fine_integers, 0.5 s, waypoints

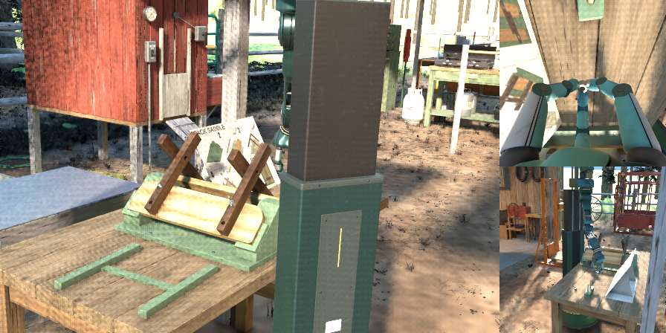R 570 -246 93, 0 0 -100, -100 0 0, 12, tips 0 -16 152, 13 7 151, -11 6 150. Base. Camera -1286 780 641, 88 -42 -25, -42 -91 4
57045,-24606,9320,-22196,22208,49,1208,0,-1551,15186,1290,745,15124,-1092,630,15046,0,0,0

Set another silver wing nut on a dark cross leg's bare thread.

57121,-24607,12459,-22200,22204,62,0,0,-163,14488,90,-205,14323,-102,-64,14467,2,0,-1
